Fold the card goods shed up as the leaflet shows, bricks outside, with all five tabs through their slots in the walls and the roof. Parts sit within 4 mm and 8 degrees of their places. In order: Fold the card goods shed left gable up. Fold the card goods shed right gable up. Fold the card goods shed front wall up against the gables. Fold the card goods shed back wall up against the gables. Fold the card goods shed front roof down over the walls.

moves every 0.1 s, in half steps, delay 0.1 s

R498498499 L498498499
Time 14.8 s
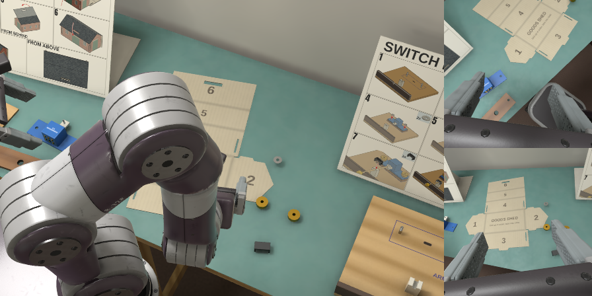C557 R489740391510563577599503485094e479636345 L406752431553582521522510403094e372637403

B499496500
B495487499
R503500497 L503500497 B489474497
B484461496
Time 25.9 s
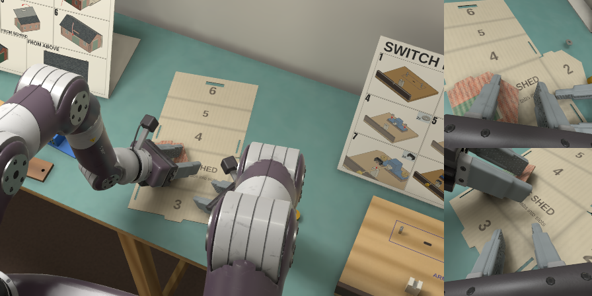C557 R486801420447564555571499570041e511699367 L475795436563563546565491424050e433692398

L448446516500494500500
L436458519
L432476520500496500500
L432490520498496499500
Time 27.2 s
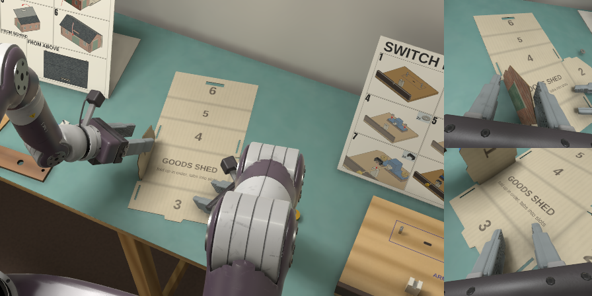C557 R486801420447564555571499570041e511699367 L452786443561563548569487429050e414682401

hold
hold
hold
R498500493496502499500 L497496482
R504484495496504499503 L491494464
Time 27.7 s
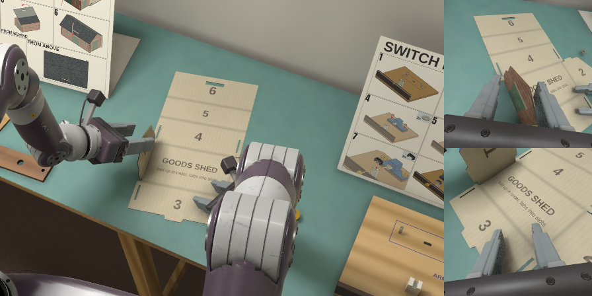C557 R486801420447564555571499570041e511699367 L452786444561563548569487429050e414682401

R517466507498510501500 L487490442
R532458513499516502508 L485488427502504501495
R549468518499526502500 L493496427504512501500
R562484524499532504506 L505508439505520504493
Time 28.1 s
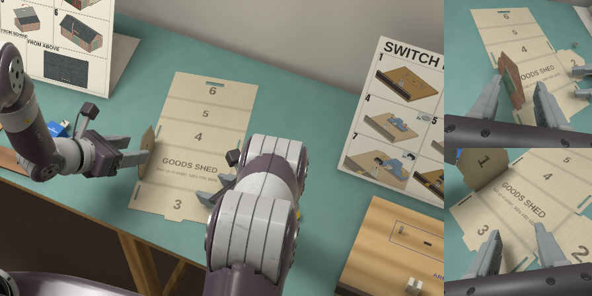C557 R489796421450565558576501565049e512693366 L449784433561563548568488428045e412679398

R567492529501534504500 L516516451506526508500
R568494530501536504504 L522520458508530508494
R570498526501532504500 L525522461506530508500
R565506520501528502500 L524526467506530508497
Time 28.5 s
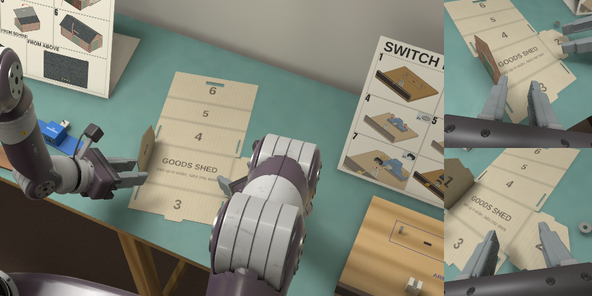C557 R503793427464564568590504544059e516692365 L452787422566564540555494417032e413681398

R552514515501518502500 L528536483505526505500
R535516508500510500500 L531542502503522503500
R519510505 L527540514501514502500
L518530516502508501500
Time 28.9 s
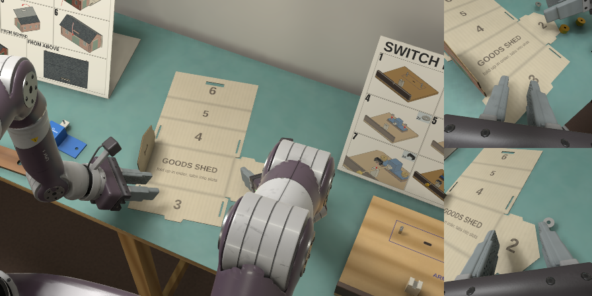C557 R514795431472563573595506531059e520696365 L458794419570565528538499408029e416688399

L508516508500504500500
hold
hold
hold
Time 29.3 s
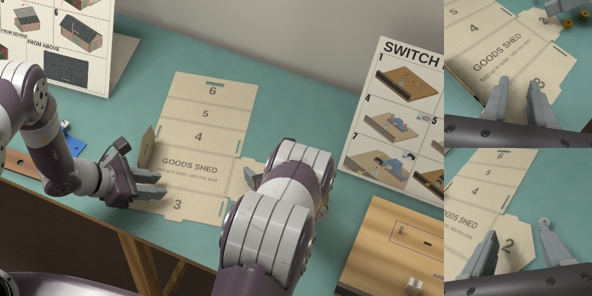C557 R515796431473563573595505531059e520696365 L461799421571566526534500406029e418692401

R501500498
hold
hold
L499498498
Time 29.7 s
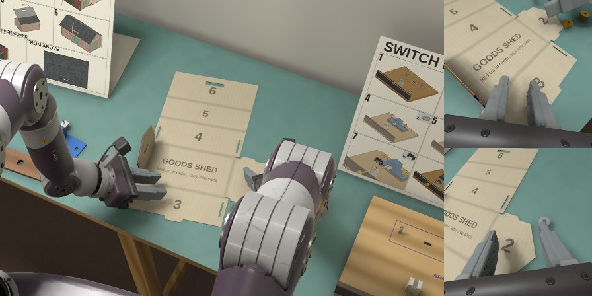C557 R515796431473563573595505531059e520697365 L461799421571566526534500406029e418692401

hold
hold
R495512496 L499502498
R491524493 L499506498
R491526493 L498508499
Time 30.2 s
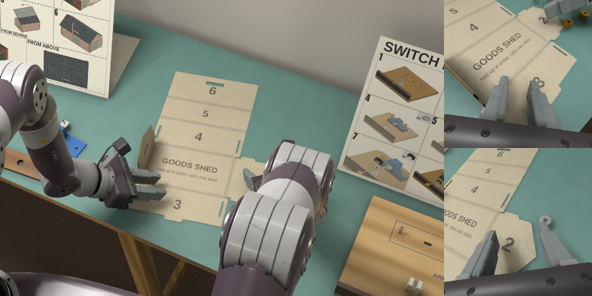C557 R514798431473563573595505531059e520698365 L461799421571566526534500406029e418692401

R493518496499500502500 L500506500
R488508497 L500506500
R484504498 L499508498
R484504499 L498518499
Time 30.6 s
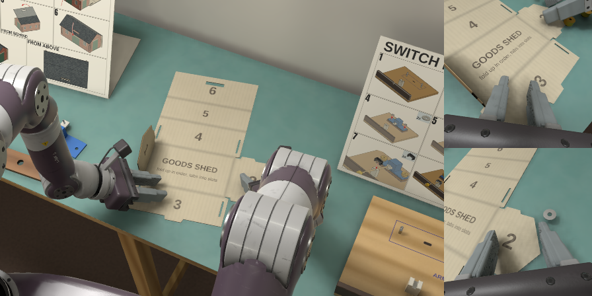C557 R513801430473563573595505530060e519701365 L461801421571566526534500406029e418694401

L498526499
R486504498 L498520499
R482502497 L497520495499500502500
R482494497 Le503514490
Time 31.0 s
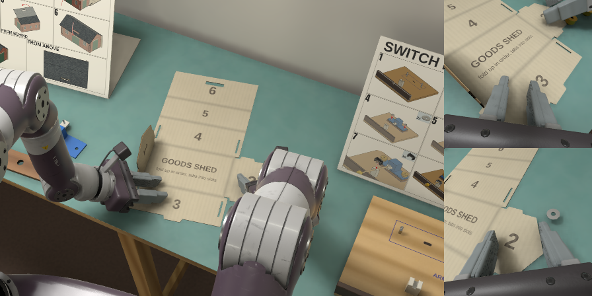C557 R512801430474563573595505530061e518701365 L461803422572564526534500406029e417697401

R482484497500496500500
R480474498501496496500
R477470500503498490500
R472464503506496487508
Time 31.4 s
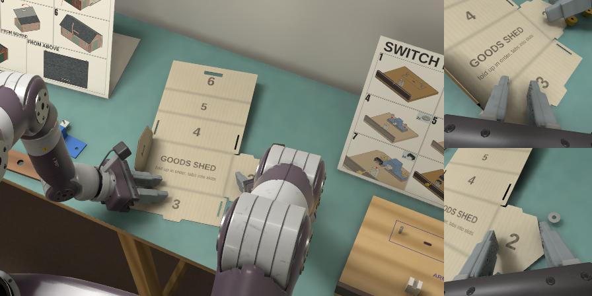C557 R511797430476563574596501529062e517698365 L461802422572564527534500406029e417697400

R468462501506496487500
R474464505503498488500
R482474505
R505498504497500510500
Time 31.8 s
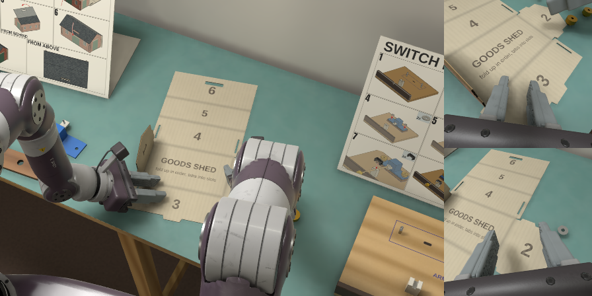C557 R505790430481563575595491531060e510691363 L460803422573563527534500406029e417697400

R527522501492500527500
R537538500490500535500
R534542499488500536500
R515530498488500534500
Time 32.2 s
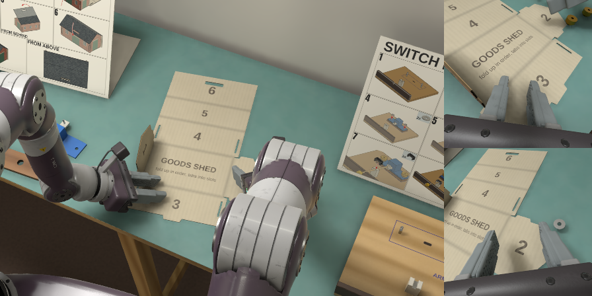C557 R510795431469562572595511531060e517695365 L460803422573563527534500406029e417697400

R497512497489500530500
R488484499495500517500
R485460502
R478448504501500496500
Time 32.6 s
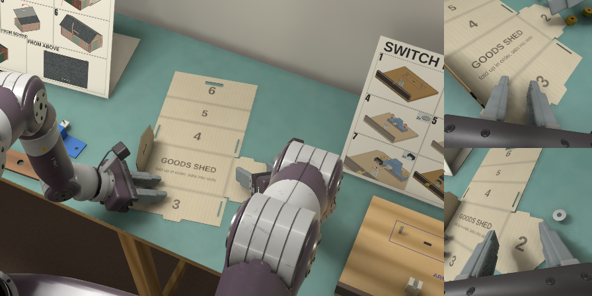C557 R510795430459560568591529530060e523699366 L460803422573563527534500406029e417697400

R469448508503500488490
R452454516506498479500
R438464522507498475500
R424476520506496479500
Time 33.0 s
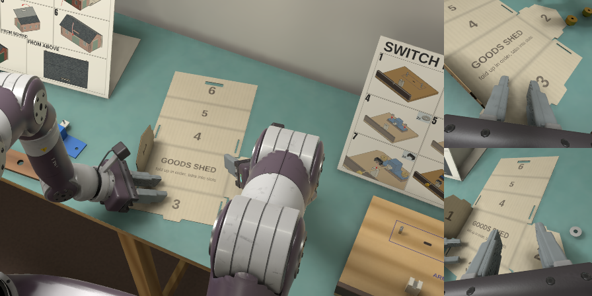C557 R502785432465562570594518531050e516688366 L461803422573563527534500406029e417697400

R418488518506494487500
R418504518504494493500
R423520516501496498500
R436534513500496500500
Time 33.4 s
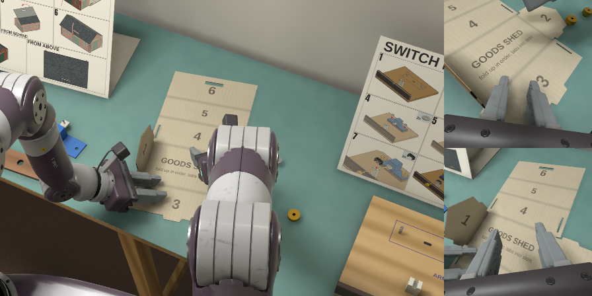C557 R485784436468563571594508534050e502686366 L460803422573563527534500406029e417697400

R450544509500496500500
R465548505500496500500
R477546502
R487538501499498502500
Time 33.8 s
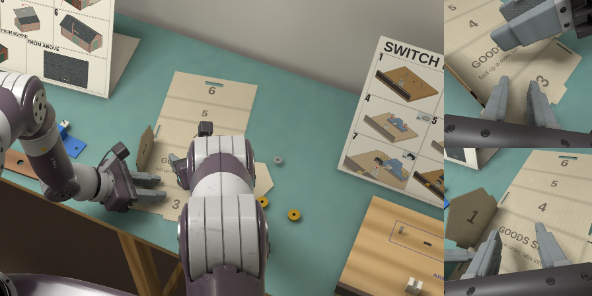C557 R475793438467563570593508537050e494694368 L460803422573563527534500406029e417697400

R494528500
R500514500
hold
hold
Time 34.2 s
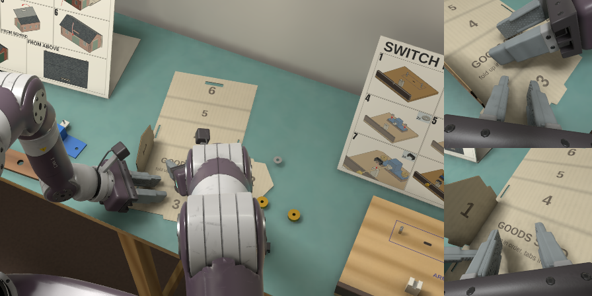C557 R473798438466563570592509537050e493700369 L460803422573563527534500406029e417697400

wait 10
R500498500
R504484501
R508468500
R521452498500502500500
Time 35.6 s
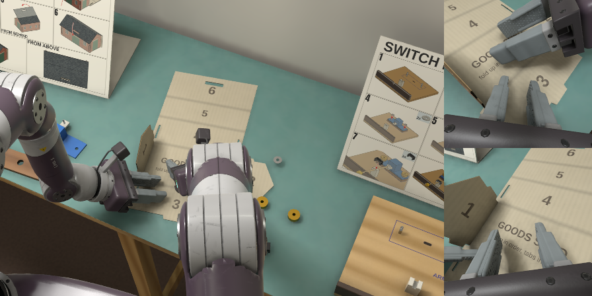C557 R474797438466563570592509537050e494699369 L460803422573563527534500406029e417697400

R537442496500504500500
R554446494500504500500
R565458491500504500500
R570474489500504500500
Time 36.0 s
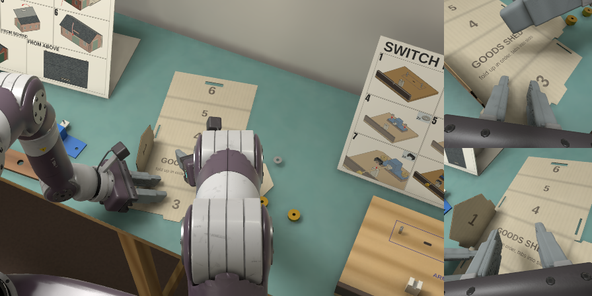C557 R481786437467563571593509535050e498688367 L460803422573563527534500406029e417697400

R568490488500504500500
R559502490499504504500
R546506492498504508500
R526506495
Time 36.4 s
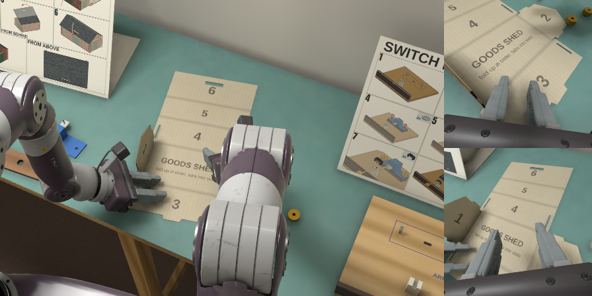C557 R495783434469562572594510532050e507685365 L460803422573563527534500406029e417697400

hold
hold
hold
hold
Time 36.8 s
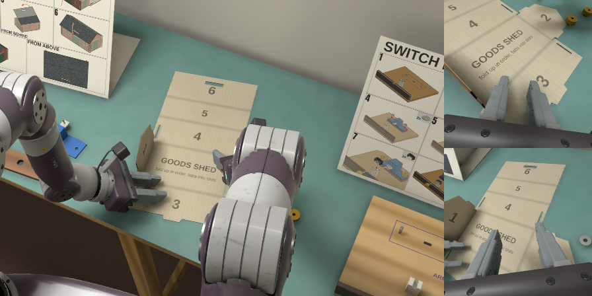C557 R498784433468562572594512531050e510686365 L460803422573563527534500406029e417697400

hold
R499500504
hold
hold
hold
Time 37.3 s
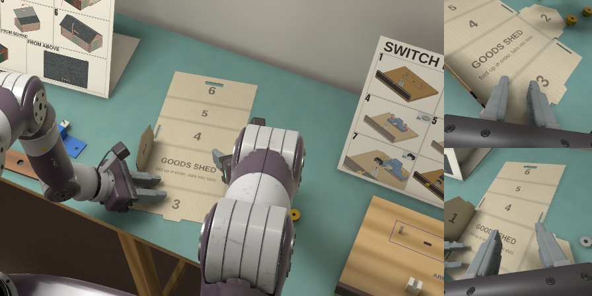C557 R498784434468562572594512531050e510686365 L460803422573563527534500406029e417697400

R515508498501500498503
R533518495501500496508
R553528490502502494500
R565538489503502490500
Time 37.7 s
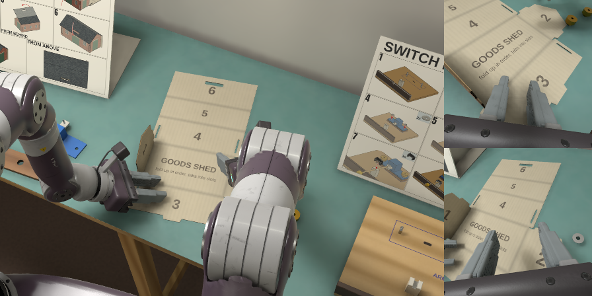C557 R503786433469562572594511531058e512687365 L460803422573563527534500406029e417697400

R555550489
R536556489502502494500
R517550492
R505538497500500500500
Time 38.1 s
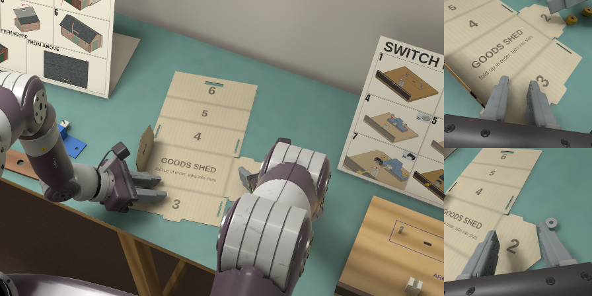C557 R513797431473563573595506531058e519696365 L460803422572564527534500406029e417697400

R500524500
R498514499
R499508498498502499503
R499508498498500501503
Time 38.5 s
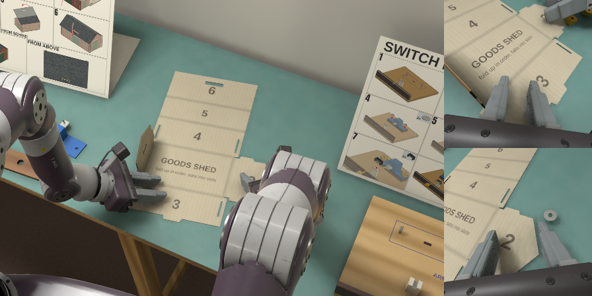C557 R513801431472562573595506531058e520702365 L460803422573563527534500406029e417697400

R499508498498500501503
hold
hold
hold
R496506501 L502506494
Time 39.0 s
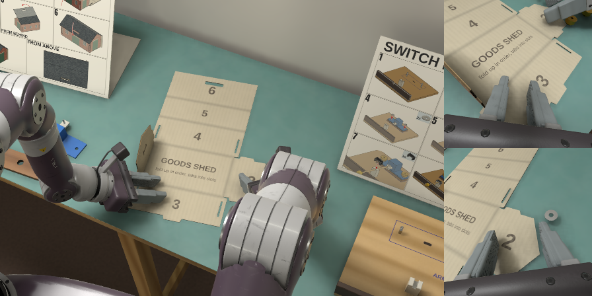C557 R513801430472562574595505531060e519702365 L460803422573563527534500406029e417697400

R493502502 L502494494
R489502503 L502492499
R482502503
R481502503
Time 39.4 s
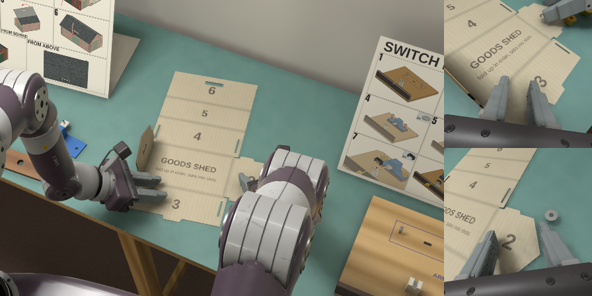C557 R513801431473563573595505530061e519701365 L461802421571565526534500406029e418695400

R482502503
hold
R493502502
hold
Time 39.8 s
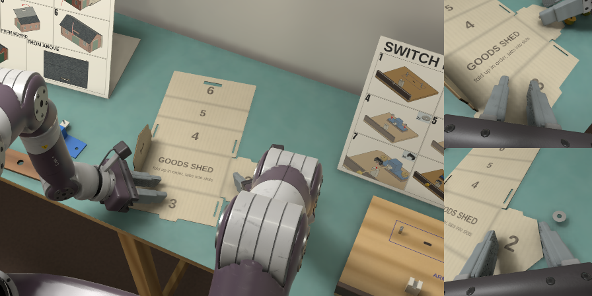C557 R510801431473563573595506530061e517701365 L460802421571565526534500406029e418695400

hold
R503502497500500500500 L489504503500502500500
R508502494500502500500 L480508505500504500500
R508504494 L485514502
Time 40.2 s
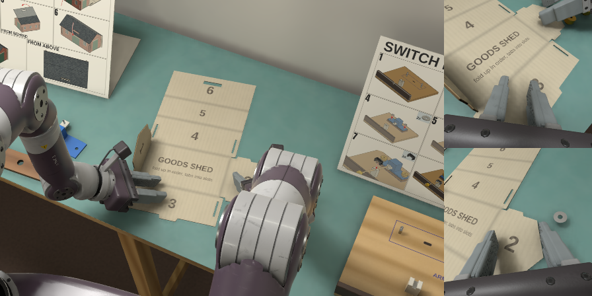C557 R510801431473563573595506530060e517701365 L460802422571565526534500406029e417695400

R504504495 L494518498
R496504493 L499520496
R488504492
R487496494
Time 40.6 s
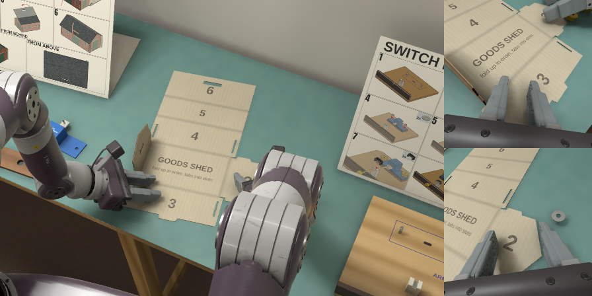C557 R510801431473562574595505530061e517701365 L458803422573564525533501405029e414697401

R489486495498500499497
R488474499502500494500 L500520494
R484468498503498490500
R477466500504498487500
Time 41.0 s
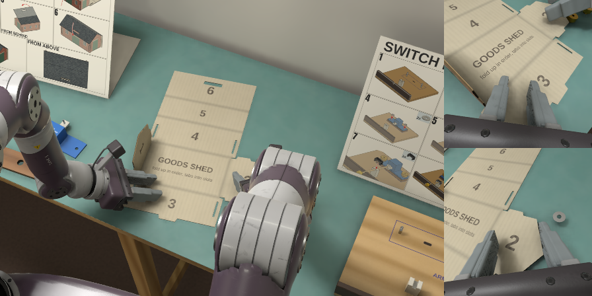C557 R509798430476563574596503528061e515698364 L458803423573564525533500405029e414697401

R472466503504498485500
R470468502503498488500
R472476503
R494500498495498511500
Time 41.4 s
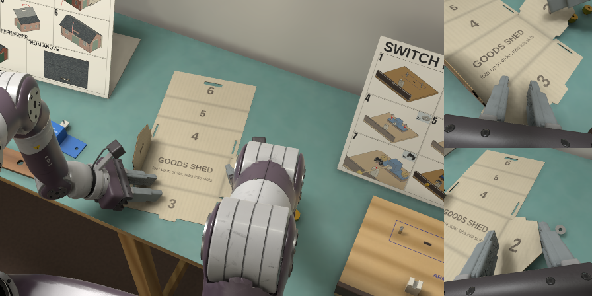C557 R506790431483562576596491528060e509691363 L458803423573564525533500406029e414697401

R520526495490498528500
R530542496490498537500
R526544497489498538500
R511532497488500536500
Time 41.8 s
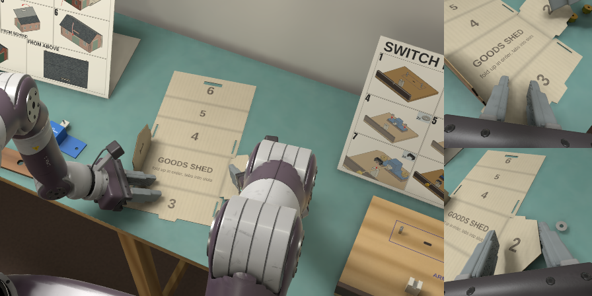C557 R508794431473562573595507529060e516694364 L458802423573564526533500406029e414697401

R499514498489500530500
R490484499495500517500
R487460503
R477448506501500496500
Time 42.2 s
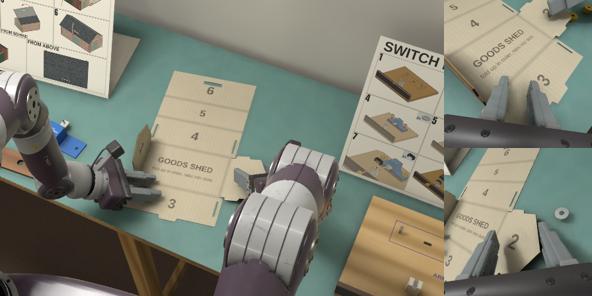C557 R509797430460560569591529528059e522699366 L458803423573564525533500406029e414697401

R466448509503500488491
R452454516506498479500
R436466519507498475500
R425476522506496479500
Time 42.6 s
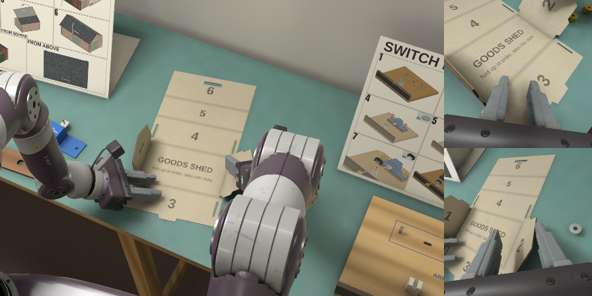C557 R503786432465561571594521529050e515688365 L458803423573564526533500406029e414697401

R417488520504496487500
R418504518502494492500
R423520516501494498500
R436536513500496500500
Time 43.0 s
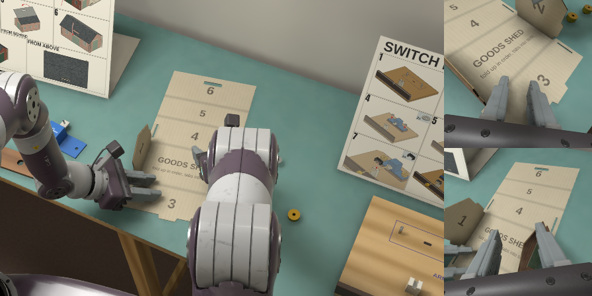C557 R486783436470563572594509532050e500686365 L458803423573563525533500406029e414697401

R449544511500496500500
R465546507500496500500
R477544502499496502500
R487538501
